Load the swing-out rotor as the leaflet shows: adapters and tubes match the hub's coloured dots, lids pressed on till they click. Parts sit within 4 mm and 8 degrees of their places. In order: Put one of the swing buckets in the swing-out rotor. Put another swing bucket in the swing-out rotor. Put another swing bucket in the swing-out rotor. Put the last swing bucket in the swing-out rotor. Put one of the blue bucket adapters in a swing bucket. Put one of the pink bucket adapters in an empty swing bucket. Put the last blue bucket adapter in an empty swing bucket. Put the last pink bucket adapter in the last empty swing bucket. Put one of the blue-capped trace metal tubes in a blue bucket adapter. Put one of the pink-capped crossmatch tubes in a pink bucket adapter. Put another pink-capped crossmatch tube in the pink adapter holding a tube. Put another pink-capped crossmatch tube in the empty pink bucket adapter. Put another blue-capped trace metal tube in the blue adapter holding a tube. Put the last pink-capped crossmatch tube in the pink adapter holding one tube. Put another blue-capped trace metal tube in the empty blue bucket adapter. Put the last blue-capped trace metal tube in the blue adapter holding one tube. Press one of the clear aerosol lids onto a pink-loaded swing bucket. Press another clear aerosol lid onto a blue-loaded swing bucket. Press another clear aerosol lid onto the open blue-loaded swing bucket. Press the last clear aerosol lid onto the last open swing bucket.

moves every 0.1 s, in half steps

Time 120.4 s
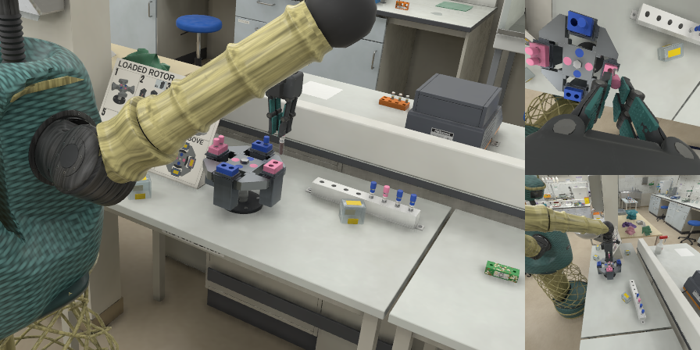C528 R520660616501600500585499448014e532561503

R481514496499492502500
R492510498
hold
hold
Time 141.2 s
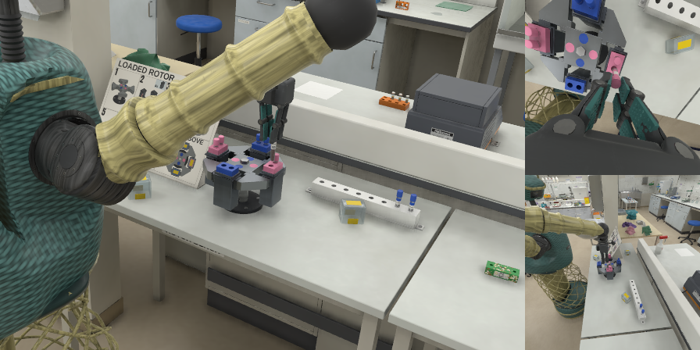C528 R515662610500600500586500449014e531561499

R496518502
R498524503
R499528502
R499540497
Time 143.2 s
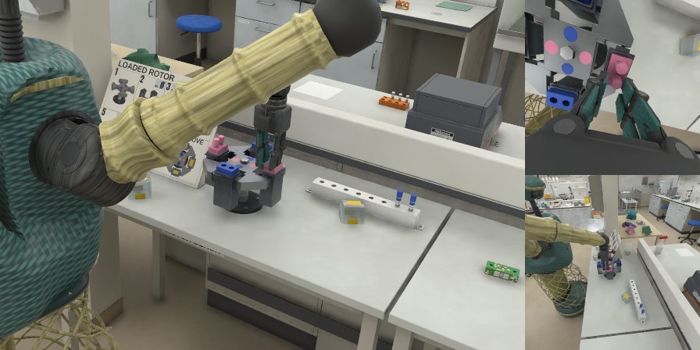C528 R515680610500600500586500449025e535566506

R500480500
R502464501
R514458503502506501500
R530464503500512500505
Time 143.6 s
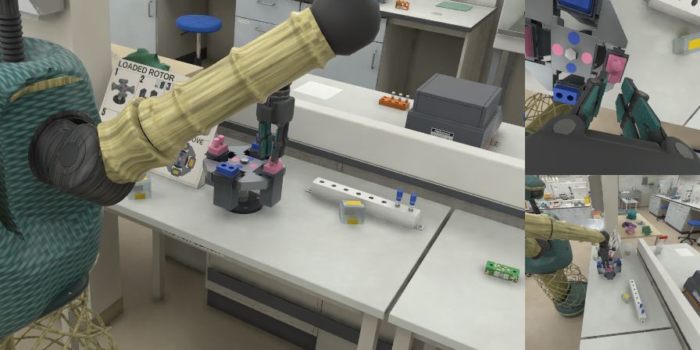C528 R517673610500600500584501446025e534564503

R551478504500520500500
R563490506500526500500
R572502507500530500500
R578508508498532499500
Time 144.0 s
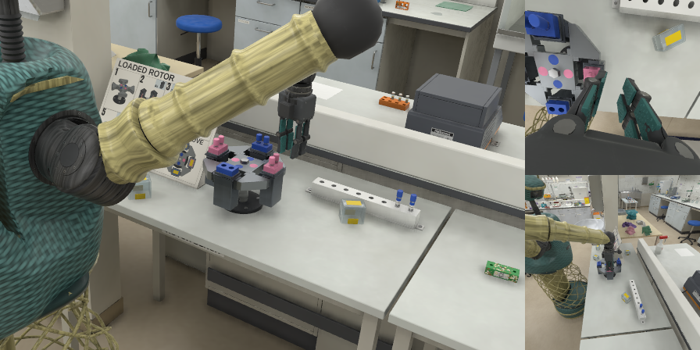C528 R531672612499600500572501431030e535565501

R584516506498534499500
R588522507500536500500
R588526507501536498500
R590526508501536498500
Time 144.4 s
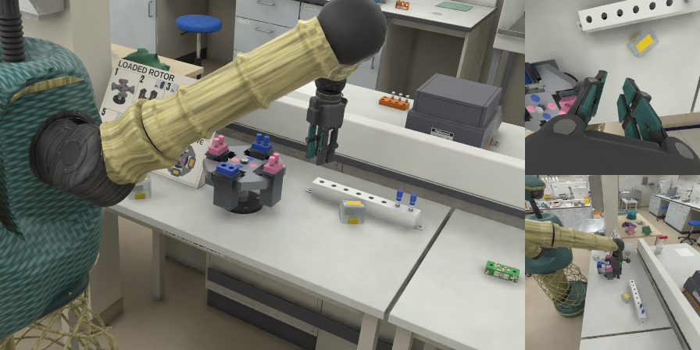C528 R550676613499600500552501414030e537568504

R590528508499536497500
R590528508499536497500
R588528507501536498500
R588528507501536498500
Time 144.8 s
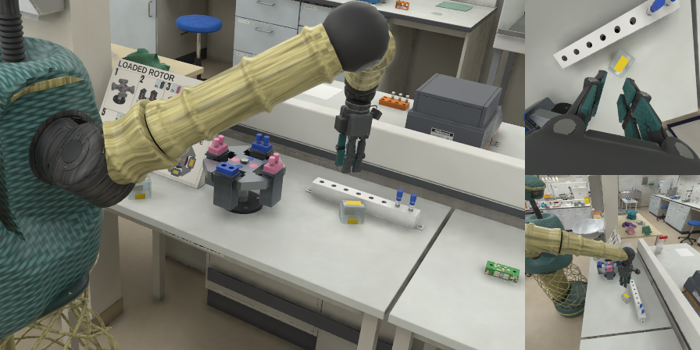C528 R570682615499600500527500404030e540573509

R591528506499536497500
R590528508499536497500
R587528508501536498500
R586526507501536498500
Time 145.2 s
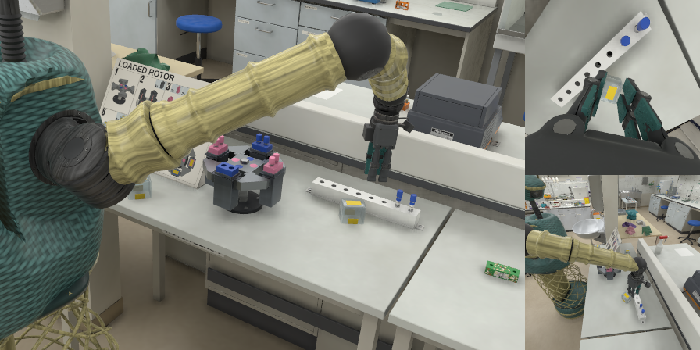C528 R589689617499600500500500400030e544579516

R575522506501532498500
R561518507501526498500
R541512505501518498500
R527508501499510497500
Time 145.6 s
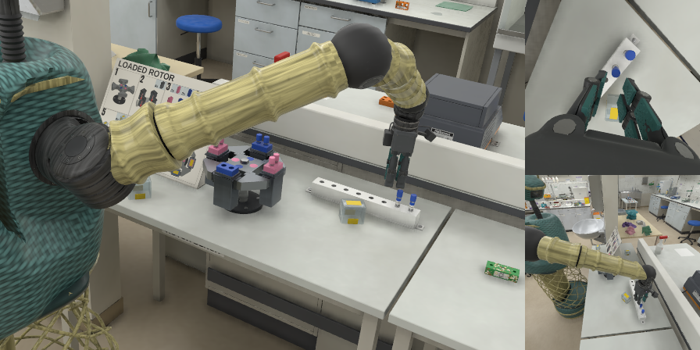C528 R600692618499600500484500401030e546585522

R513502501
hold
R497500501500500500500
hold
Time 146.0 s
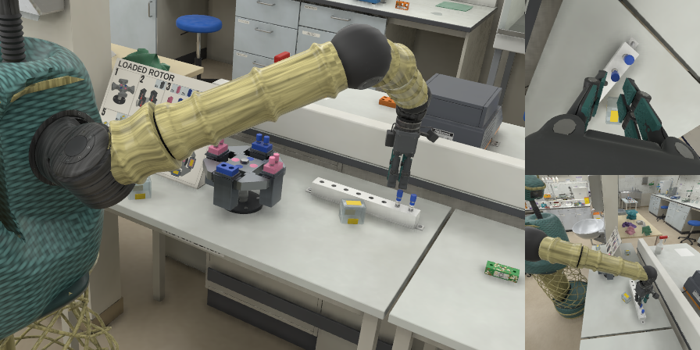C528 R602693618500600500482500402030e546585523

hold
hold
R497512501
R495526501
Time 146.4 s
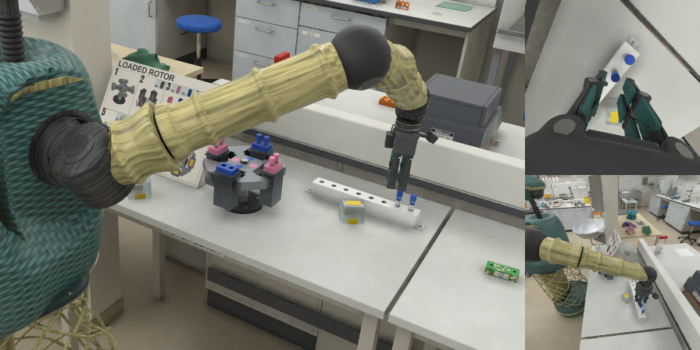C528 R602694618500600500482500402030e546586523

R496534500
R497532501
R498524499
R497516501
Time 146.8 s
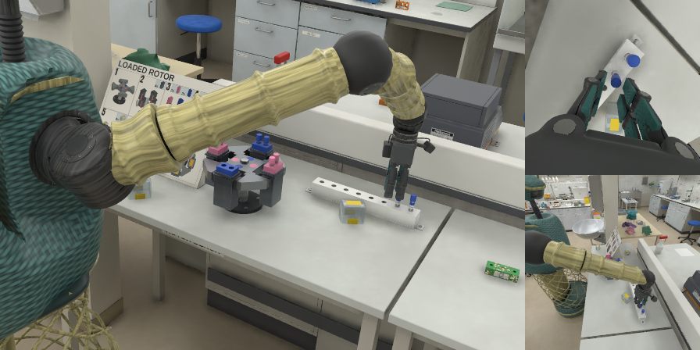C528 R601701618500600500482500402030e547589525

R499508502
hold
hold
R498498499500500500480
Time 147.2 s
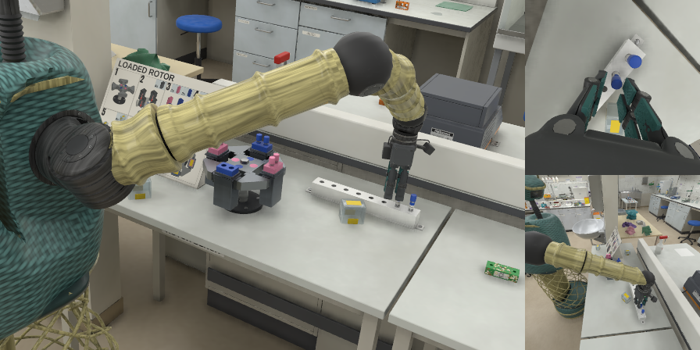C528 R601702618500600500482500402030e548589525

hold
hold
hold
R499498502
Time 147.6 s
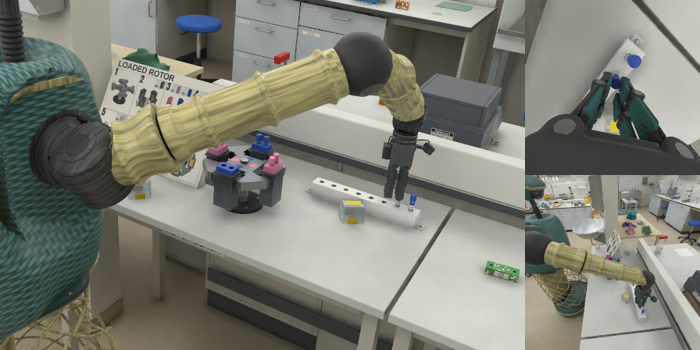C528 R601702618500600500482500402014e548589525

R499498502500500500495
hold
hold
R500478500
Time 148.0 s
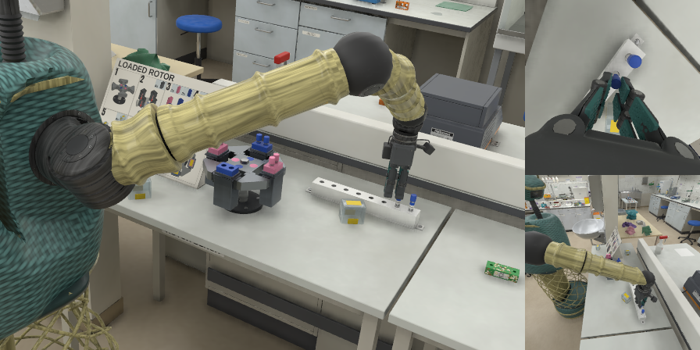C528 R601701618499600500482500402014e548589525

R500456500
R497432501
R493424501
R472424500500504500500
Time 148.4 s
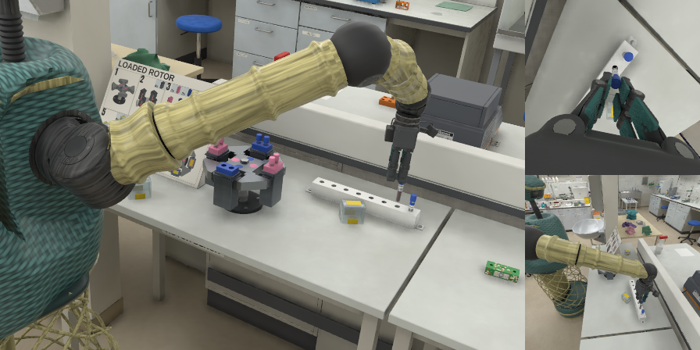C528 R601687618500600500482500402014e546584522

R445436496500506500500e473444478
R418446495500506500500e468438475
R401452496500508500500e466440471
R395456495499510502500e466444471
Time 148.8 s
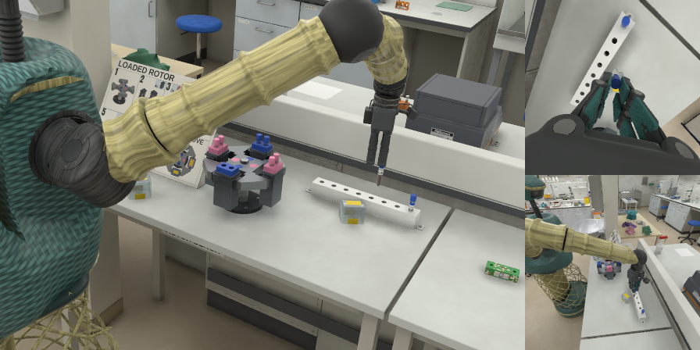C528 R583676617501600501476501403014e539571516

R396460493499510502500e466448474
R395460495499508502500
R395460495499508502500
R395460495499510502500
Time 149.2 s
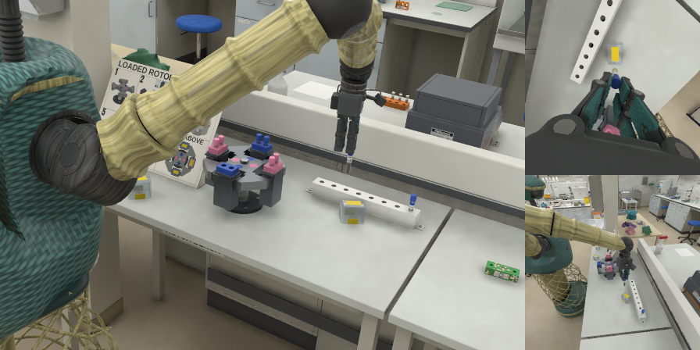C528 R561668615501600500470501405014e531560510

R396460493499510502500
R394460492499510502500
R395460495499510502500
R395460495499510502500
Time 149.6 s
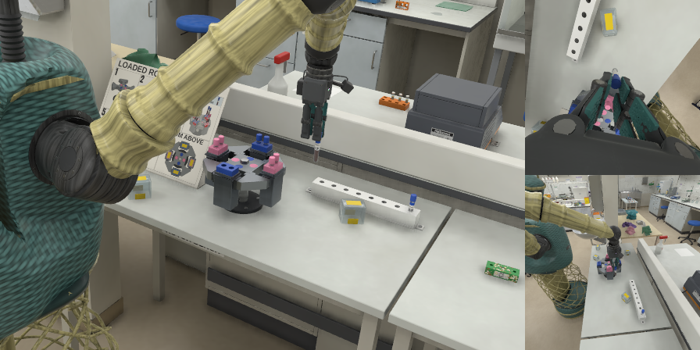C528 R538659613501600500463500407014e522549507

R395462495501508503500
R402470495501508503500
R408478496499508502500
R419488497499508502500e473480499
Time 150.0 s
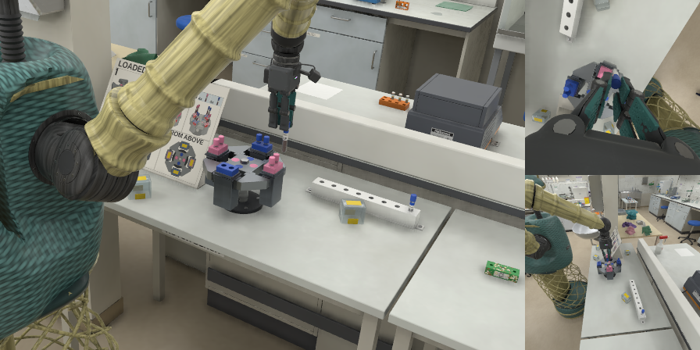C528 R518654611501600500457500410014e512540505

R428494498499506502500e499502490
R426502497501506503500e502502497
R422512495501506503500e503502502
R420518496500508500500e508506507
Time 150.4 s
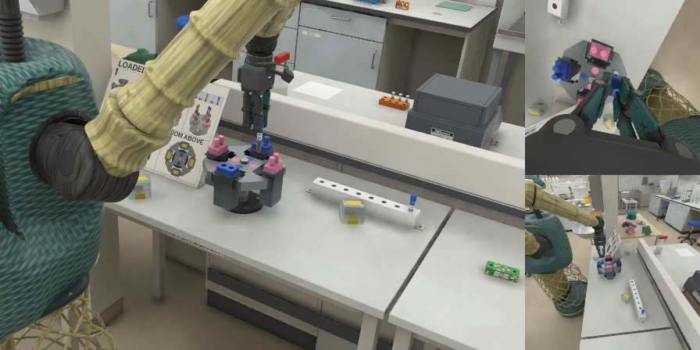C528 R502655610501600500453500412014e511539504

R426520497500506500500
R437522497501506503500
R448524498
R464524498499502502500
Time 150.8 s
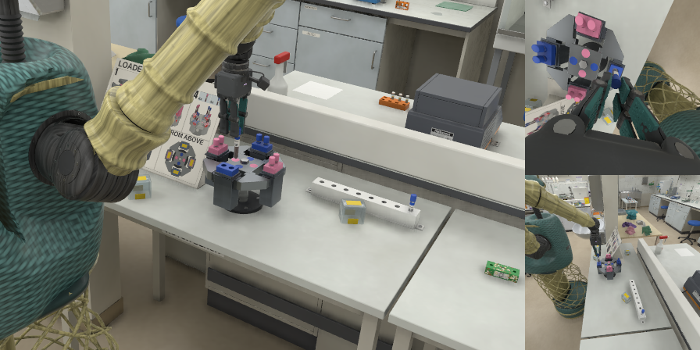C528 R489660609500600500450500413014e509538508

R481518501500502500500
R494510499
hold
hold
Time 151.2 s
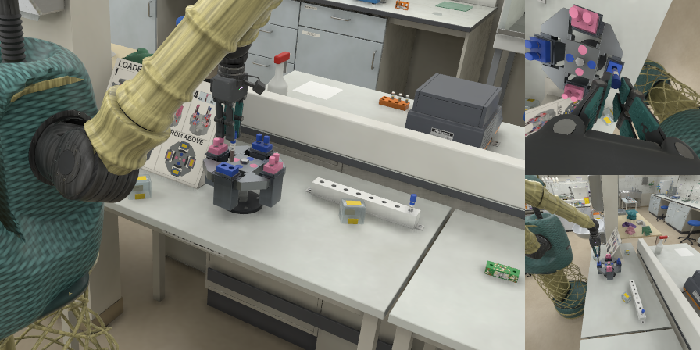C528 R488662609500600500449500414014e508537511

R499500502
R499500502
hold
hold
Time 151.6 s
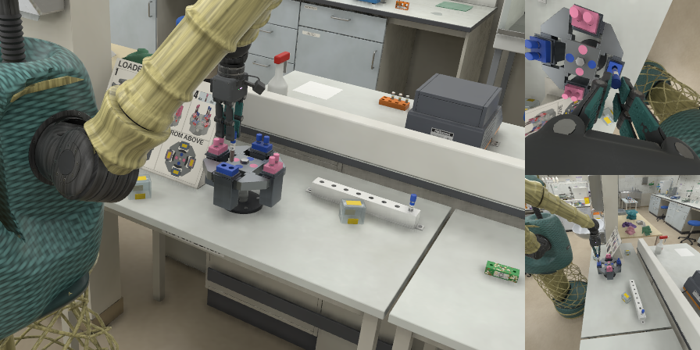C528 R488662609500600500449500414014e508537511

R501504503
R501510503
R501516503
R499520502
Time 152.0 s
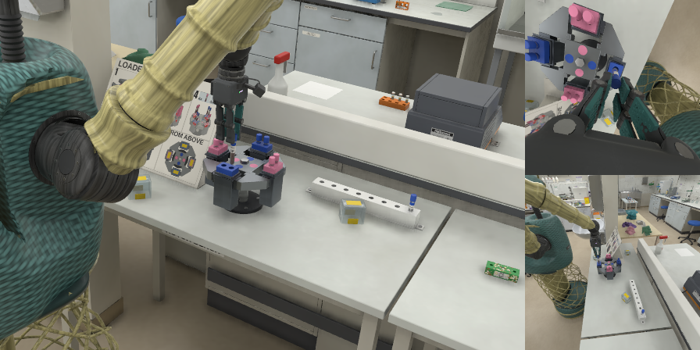C528 R488665609500600500449500414014e509538512

R498524499
R498528499
R498542499
R498552499
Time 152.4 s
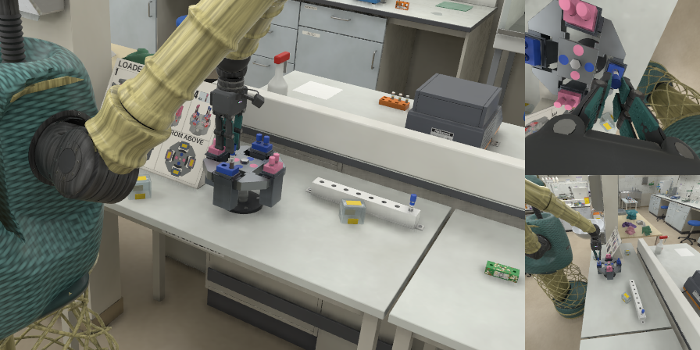C528 R488671609500600500449500414014e509539517

R498552499
R499540502
R498528499
R500516500
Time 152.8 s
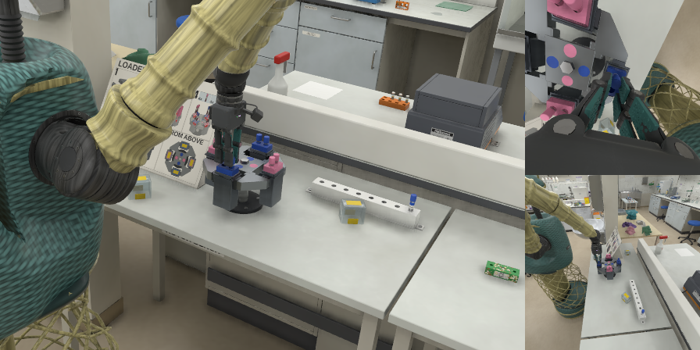C528 R488681609500600500449500414014e510540524

R500508500
hold
hold
hold
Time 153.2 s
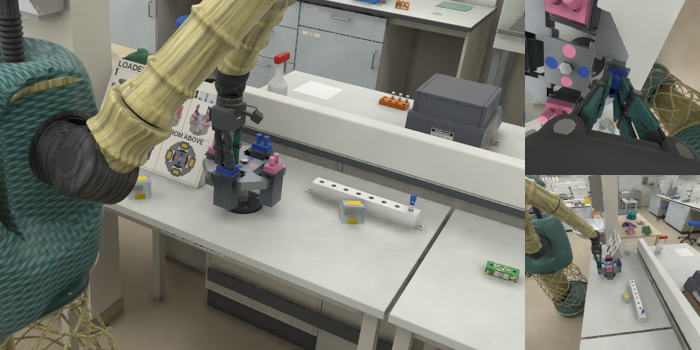C528 R488681609500600500449500414014e510540525

R499498502499500502510
hold
R500500500500500500500
hold
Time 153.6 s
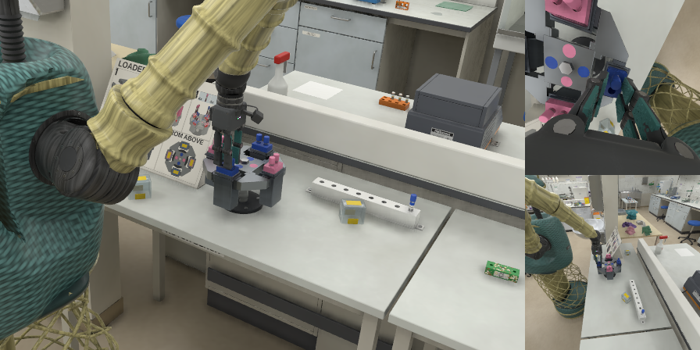C528 R488681609500600500449500414025e511541525

hold
hold
R500480500
R500462500
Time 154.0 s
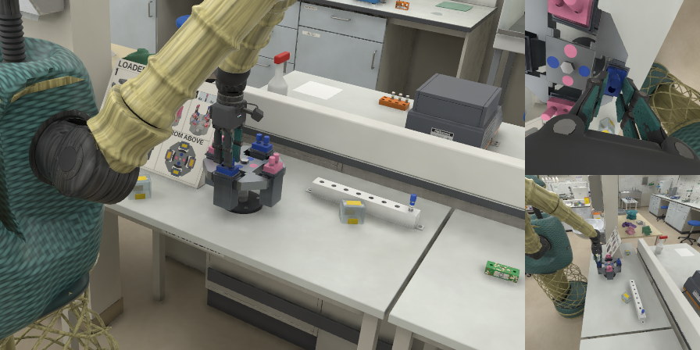C528 R488680609500600500449500414025e511540524

R509456500
R525464500500500500505
R554476503
R579486503
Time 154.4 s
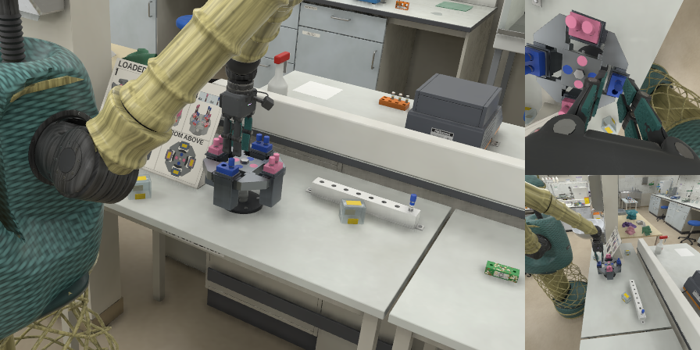C528 R496672610500600500449500414030e512541516

R597494503
R604500504
R604504504
R604504504e536536481
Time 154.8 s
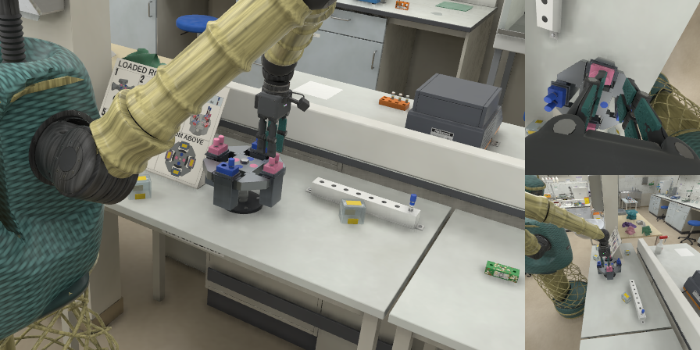C528 R518671611499600500449500414030e520548509

R606506503e536536486
R606512503e534536492
R604518504499500497500e531536499
R604522504
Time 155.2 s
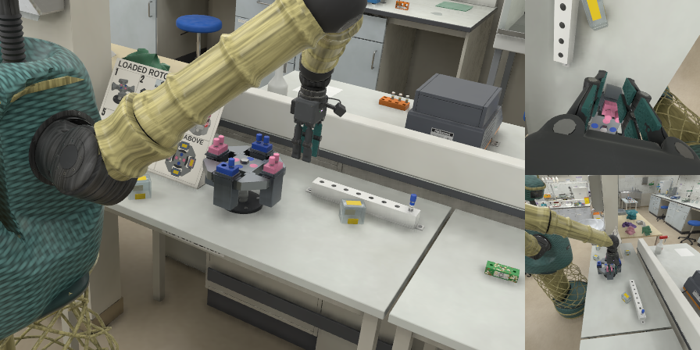C528 R541674612499600500449499414030e528556507

R604524504
R602528503
R602530503
R602528503
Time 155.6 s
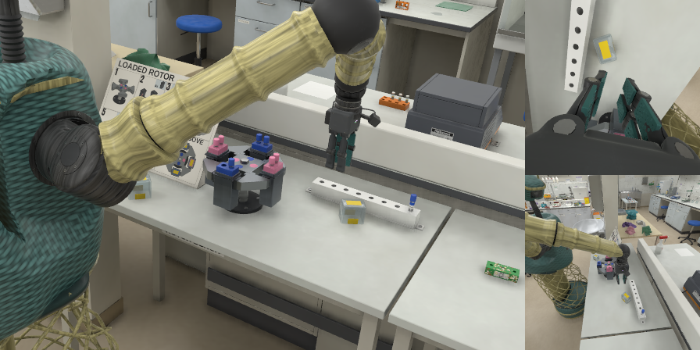C528 R560679612499600500449499414030e535565509

R601526505
R601526505
R601528505
R602528503
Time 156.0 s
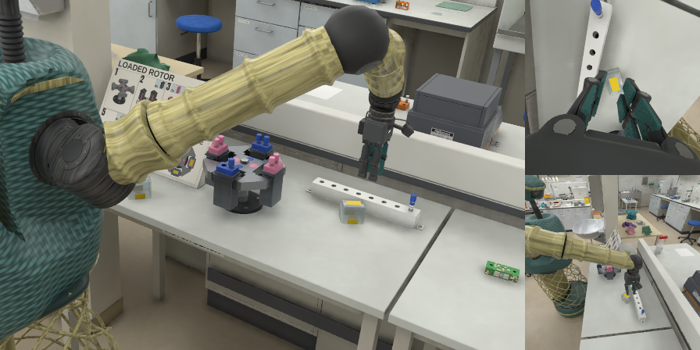C528 R585686613499600500449499414030e541575513

R601526505499500497500
R597526504
R582522505
R569518505
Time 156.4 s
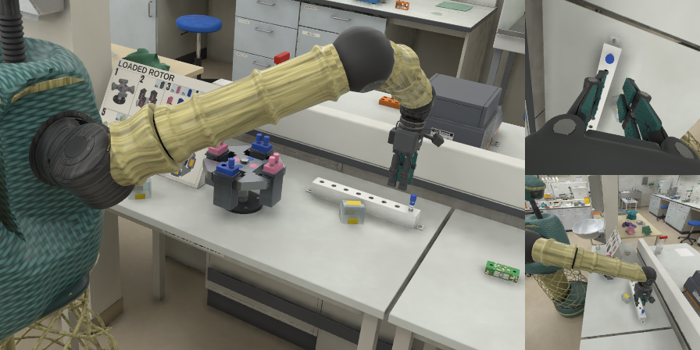C528 R605691614499600500449499414030e546585519

R548512504
R529508502
R512500502
hold
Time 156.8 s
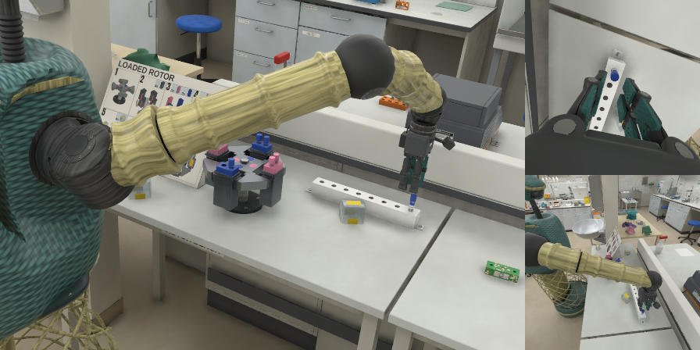C528 R611692614499600500449500414030e548589522

R499498502
hold
hold
hold
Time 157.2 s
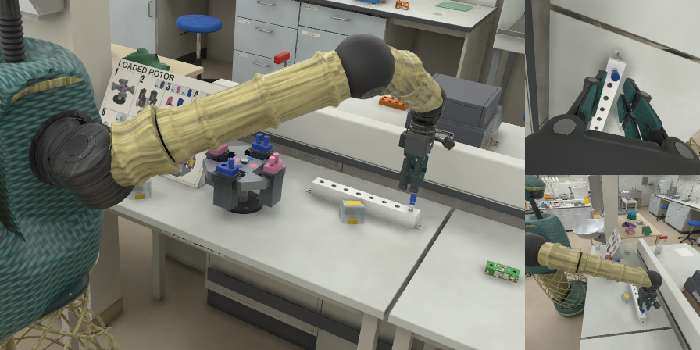C528 R611692614500600500449500414030e548589522

hold
R497512501
R496528502
R497536501
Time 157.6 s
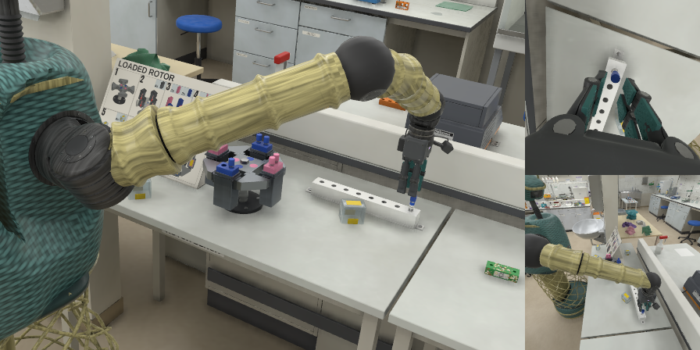C528 R610696615500600500449500414030e548591522

R499532502
R498524499
R497516501
R499508502
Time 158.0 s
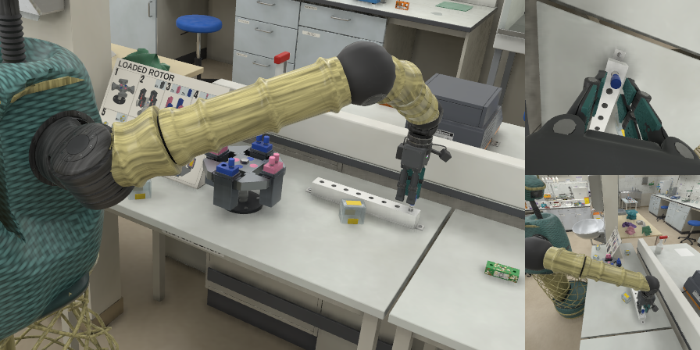C528 R610701615500600500449500414030e549593523

hold
hold
R498498499500500500480
R498498499
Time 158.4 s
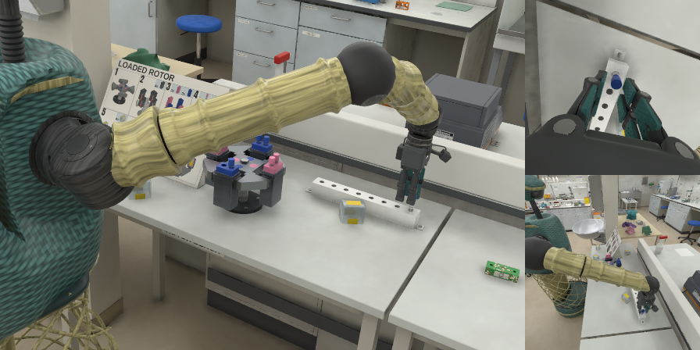C528 R610702614500600500449500414026e549593524

hold
hold
hold
hold
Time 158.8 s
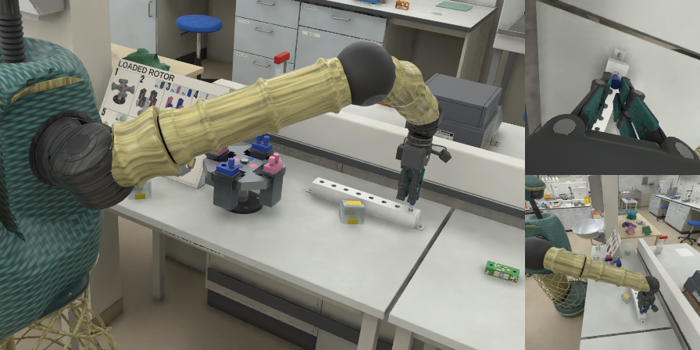C528 R610702614500600500449500414015e549593523

R499478502501500498494
R499456502501500498504
R497432501
R493424501
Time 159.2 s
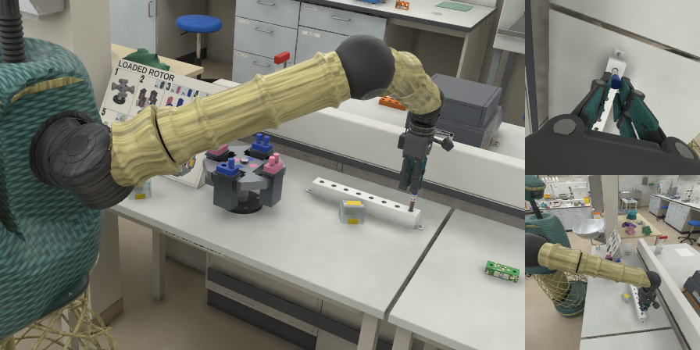C528 R610691615501600501449501414015e548590521

R472428500
R446438502
R421448501
R402454502
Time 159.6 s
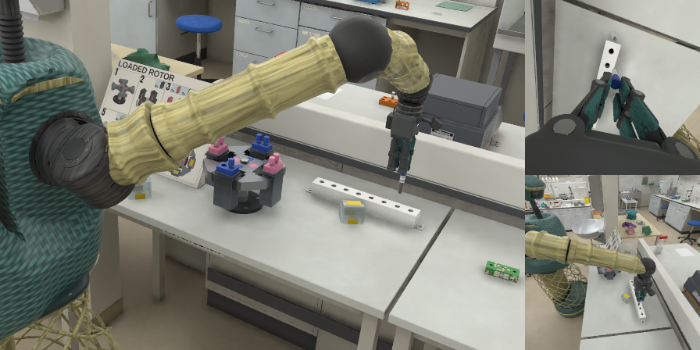C528 R597679614501600501449501414015e544580516

R393462501
R393464501
R393464501e469450478
R393462501e467450481
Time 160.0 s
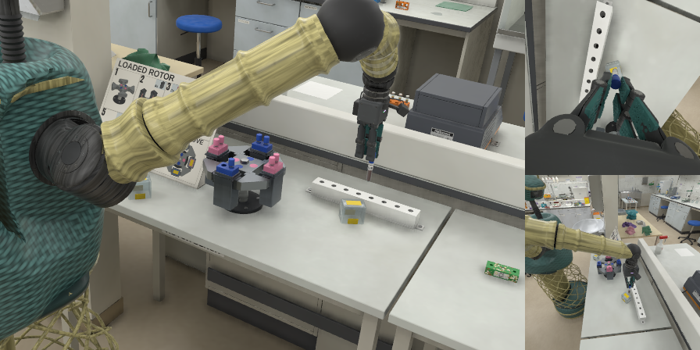C528 R575671614501600500449501414015e537569509

R392462500e469454482
R393464501e469458482
R394464500e467460486
R394464500e466460487
